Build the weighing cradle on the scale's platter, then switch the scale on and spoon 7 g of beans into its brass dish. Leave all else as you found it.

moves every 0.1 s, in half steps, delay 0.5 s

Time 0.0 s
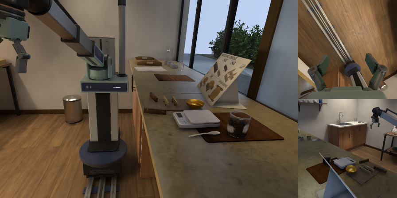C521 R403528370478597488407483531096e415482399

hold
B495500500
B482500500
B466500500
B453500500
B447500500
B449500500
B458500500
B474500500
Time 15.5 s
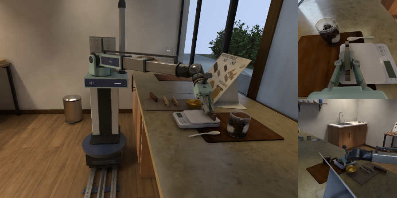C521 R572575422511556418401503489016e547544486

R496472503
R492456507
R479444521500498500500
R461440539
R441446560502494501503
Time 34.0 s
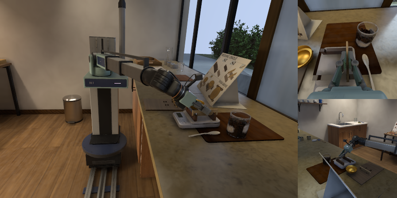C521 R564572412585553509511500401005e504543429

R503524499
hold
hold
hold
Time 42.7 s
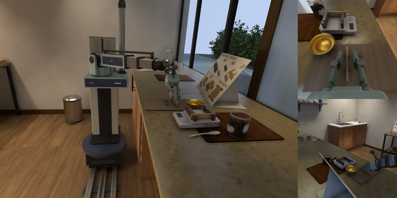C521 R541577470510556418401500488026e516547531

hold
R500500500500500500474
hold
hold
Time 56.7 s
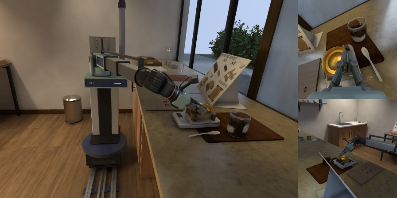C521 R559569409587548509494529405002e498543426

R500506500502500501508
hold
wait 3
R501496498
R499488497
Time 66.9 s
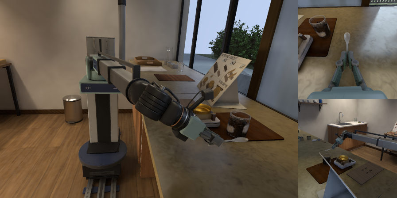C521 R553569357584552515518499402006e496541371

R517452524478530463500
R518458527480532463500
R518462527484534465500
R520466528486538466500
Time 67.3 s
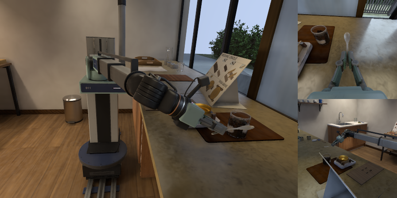C521 R555559359591541502508487401006e494537380

R519470529486540469500
R519472529490542471500
R518472531492542471500
R518474531497544474500
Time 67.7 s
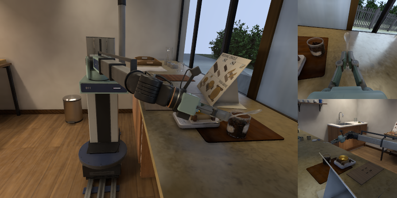C521 R558551363596521483488477404006e493541395

R519478534500546478500
R519480534504548479500
R520482537506548483500
R520484537512548486500
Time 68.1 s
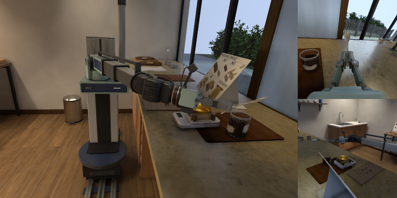C521 R561546368592503461463475411006e497545412

R522484537516548490500
R522486537521548493500
R522488537526546497500
R521490539530542502500
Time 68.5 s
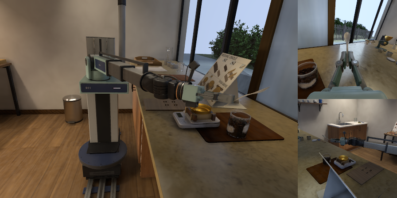C521 R564543373579493439438482423006e506547429

R521492539534538503500
R521496539537534507500
R521496539540532509500
R521496539544528511500
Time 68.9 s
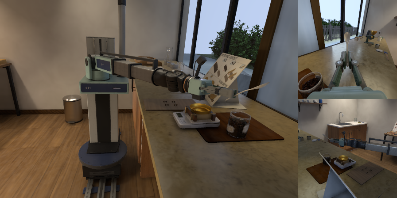C521 R568540379559497420420492441006e518543444

R521498539545524513500
R522498537547518514500
R520498537547516514500
R520500537548512515500
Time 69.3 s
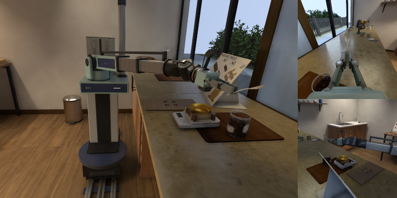C521 R571539385542515410409500458006e530533454

R520500537547508517500
R518500536549504518500
R517500533549502518500
R517500533549500518500
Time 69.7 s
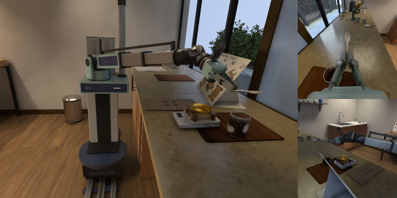C521 R574539391529540413405502469006e540520457

R518500531549496518500
R518500531549494518500
R516502530549492518500
R514502529547490517500
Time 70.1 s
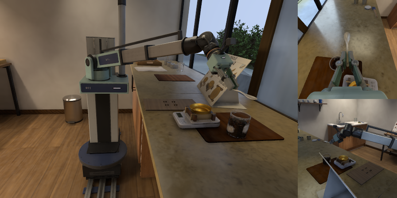C521 R577539397521564426404501473006e547508455

R514502529547488517500
R514504529547486517500
R514504529547484517500
R514504527544484515500
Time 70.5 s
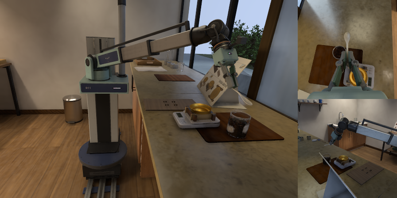C521 R580539402515583447404499471006e554498448

R512504526540484513500
R510506521533488510500
R506506514523490507500
R504504506513494504500
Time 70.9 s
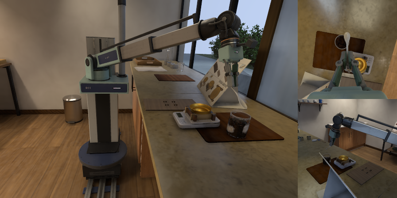C521 R582540407509595471407498464006e559492440

R501502503
hold
hold
hold
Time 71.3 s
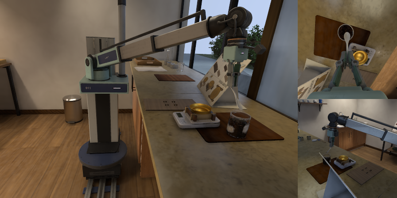C521 R584540411505599491410500456006e564491432

hold
R499500502
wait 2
R503510499504500502500
R504522496507500504500
R507542490513500506500
R508554484516500508500
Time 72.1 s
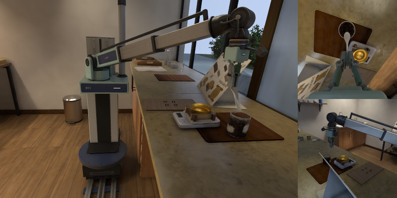C521 R584541411504600494411500455006e565491431

R510558480516500508500
R510554480516500508500
R510548480513500506500
R509542482511500505500
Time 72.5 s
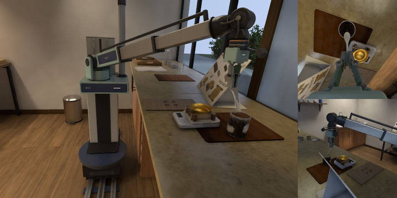C521 R585543411503600496411500455006e566493429

R509540482507500504500
R508540484
R507534486495500497500
R504528491486500493500
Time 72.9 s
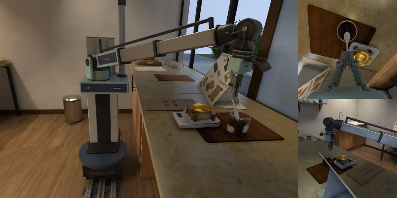C521 R586552408498600505411500455006e570501421

R502520496475500488500
R497512505466500483500
R494504513461500480500
R490498520457500479500
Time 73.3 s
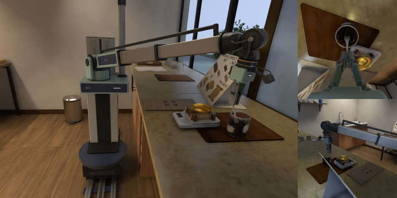C521 R587558405496600509411500455006e572507417

R488492523455500478500
R487490527455500478500
R487490527455500478500
R487494527455500478500
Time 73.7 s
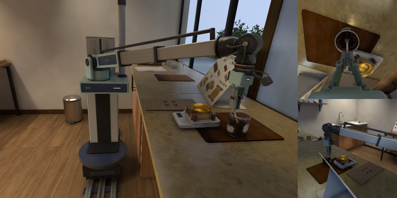C521 R588561405503600495411500455006e567509426

R488500525457500479500
R488502525457500479500
R490502524457500479500
R488502523457500479500
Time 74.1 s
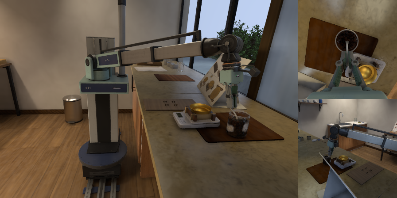C521 R586560408515595471411500455006e558512443

R483498525461500480500
R476496530464500482500
R460496540473500487500
R444498550
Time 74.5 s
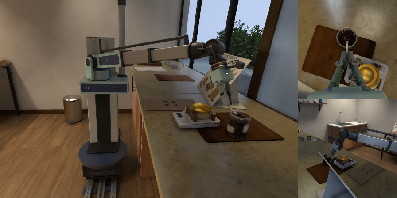C521 R584560412525582449411500455006e550519459

R429500558
R420500563
R416502566
R415502567
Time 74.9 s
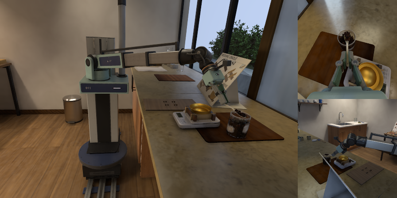C521 R581560417533566433411500455006e541527472

R416502566502500501500
R419502565504500502500
R429498554509500504500
R444496541516500508500
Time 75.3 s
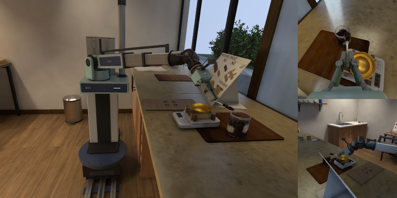C521 R570560426535562430411500455006e529528482

R467490522525500512500
R486488506534500517500
R499486497541500520500
R504482493545500522500
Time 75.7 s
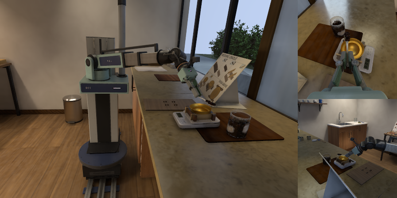C521 R556560437535563431411500455006e516528492

R504482491545500522500
R506480487545500522500
R508480484545500522500
R510480480545500522500
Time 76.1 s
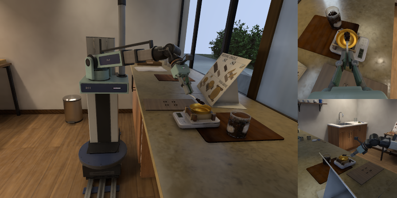C521 R551559440530574440411500455006e515520489

R512478477545500522500
R512478475545500522500
R514478476545500522500
R512478475541500520500
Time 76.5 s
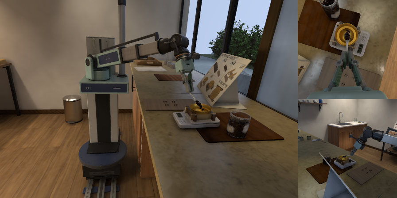C521 R551556439520590461411500455006e523510475

R511482478534500517500
R507488486525500512500
R504494491516500508500
hold
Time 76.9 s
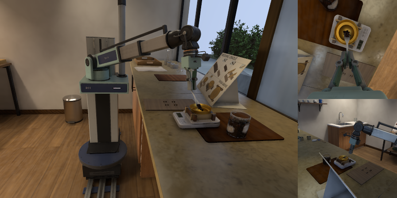C521 R553552435508598484410500455006e533503458

hold
hold
hold
R500490500498500499500
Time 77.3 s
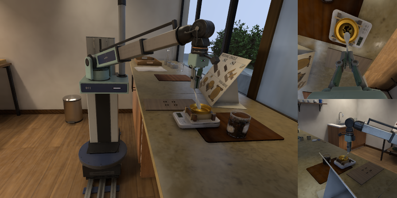C521 R555550432499600503410500455006e539500447

R505478498
R520462487496500498500
R540452473496500498500
R566450452496500498500
R587454436496500498500
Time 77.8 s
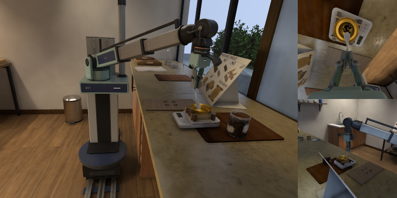C521 R555549432498600505410500456006e539499446

R602470425
R607486424
R602506425
R589524433
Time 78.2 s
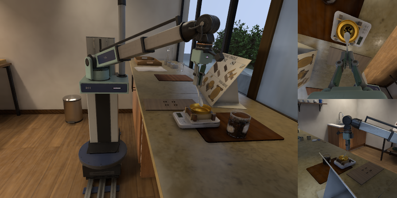C521 R560542428499600503410500455006e544493443

R566544448
R542560465502500501500
R522564478504500502500
R512560484505500503500
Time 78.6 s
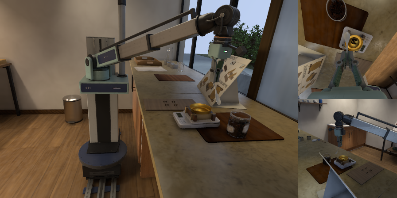C521 R574539418499600503410500455006e560489431

R508554484508500502500
R508546484510500503500
R509540482509500504500
R509538482
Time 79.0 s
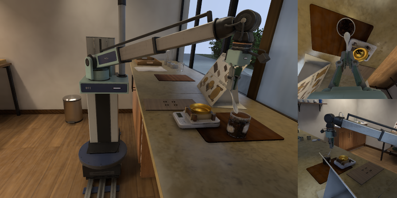C521 R585546409499600503410500455006e569496424

R508536484498500499500
R505532489489500495500
R503524495478500489500
R501516503470500485500
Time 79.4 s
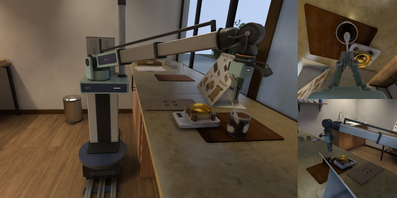C521 R586554407497600507410501456006e571504419

R495508511462500481500
R491500518457500479500
R487494522455500478500
R487490527455500478500
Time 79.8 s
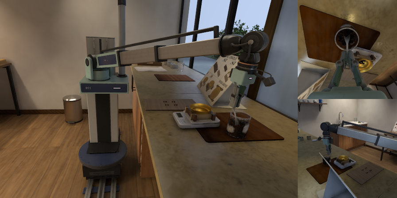C521 R588560404498600506410501456006e571508419

R487490527455500478500
R488492528455500478500
R488498525455500478500
R488502525455500478500
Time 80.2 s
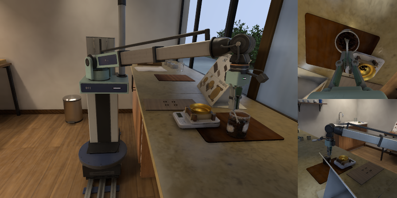C521 R587561406508599486410501455006e564510433

R488504523457500479500
R488502523457500479500
R484498523459500480500
R477496529462500481500
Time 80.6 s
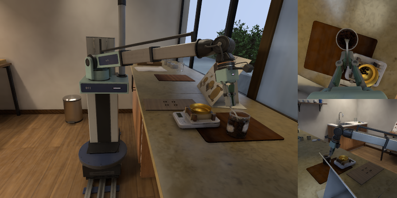C521 R585560410520590461410500455006e554514450

R463496539471500486500
R448498550480500490500
R431498557
R421500564
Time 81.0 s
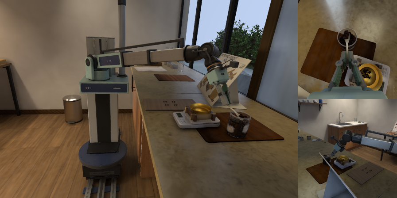C521 R583560414530575441411500455006e546523465

R416500566500500500500
R415502567
R413502566
R417502564503500504500
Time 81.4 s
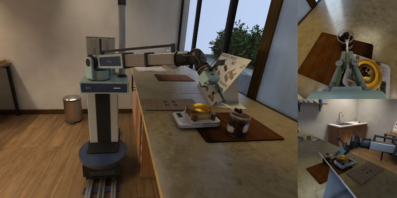C521 R577560420535563430411500455006e536528477

R428500556508500506500
R442496545516500508500
R463492524525500512500
R482488509534500517500
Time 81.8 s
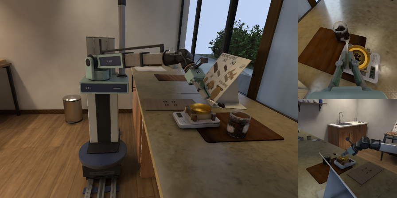C521 R564560431535562430411501455006e522529487

R496486498539500520500
R503482495543500521500
R504482491545500522500
R506480487547500523500
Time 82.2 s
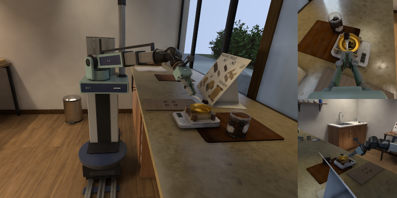C521 R552560440534566433411500455006e514526493

R508480484547500523500
R510478480547500523500
R512478477545500522500
R512478475545500522500
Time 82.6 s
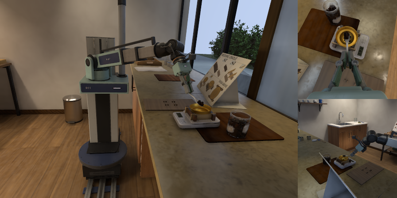C521 R551557440526582449411500455006e519515483

R515480474545500522500
R512480475543500521500
R511482478534500517500
R507486486525500512500
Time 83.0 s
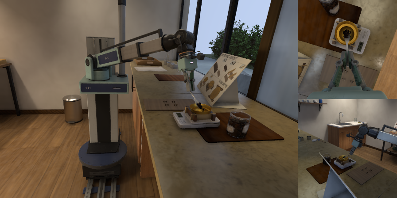C521 R552554437514595472410500455006e528506467

R504492493514500507500
R502496496
hold
hold
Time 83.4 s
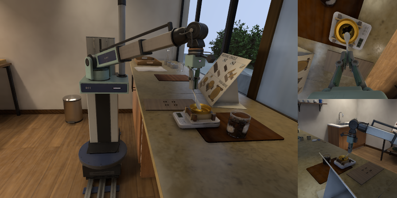C521 R554551433502600496410500455006e537500451

hold
R501490498
R504480497
R520464487498500499500
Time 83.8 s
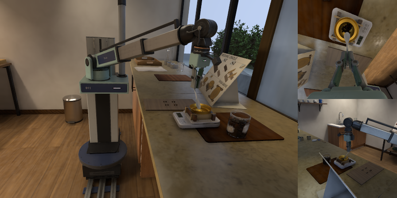C521 R555549432498600505410500455006e539499446

R537452474496500498500
R565450454
R587454438496500498500
R601470427
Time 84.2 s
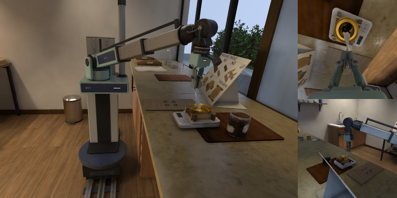C521 R555549432498600505410500455006e539498446

R605486423
R600504425
R590522431
R568542449
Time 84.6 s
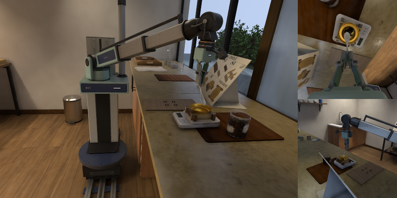C521 R561541427499600503410500455006e547491441

R545558464501500498500
R524564478503500499500
R512560484504500502500
R507554486504500502500
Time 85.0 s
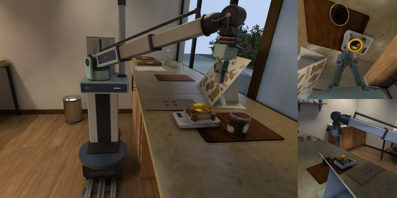C521 R578539415499600503410500455006e563490429

R507546486504500502500
R507540486
R507538486496500498500
R506534487487500494500
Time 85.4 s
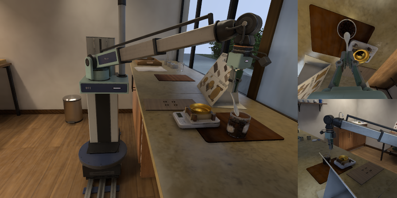C521 R586548409499600503410501455006e569498423

R504528493478500489500
R500520500470500485500
R496512507462500481500
R492504516459500480500
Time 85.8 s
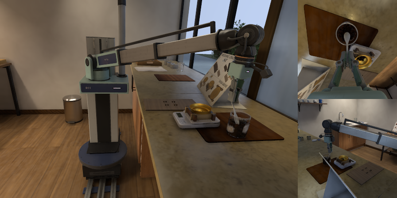C521 R587556407498600505410501455006e570505421

R489498522455500478500
R488494525455500478500
R488494525455500478500
R488498525457500479500
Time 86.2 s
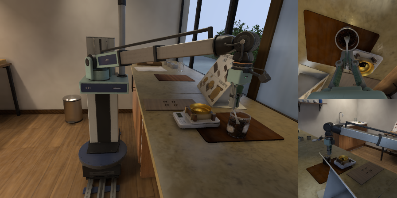C521 R587560405504600493410501455006e566509428

R488502525457500479500
R488504523457500479500
R490502524457500479500
R489500522457500479500
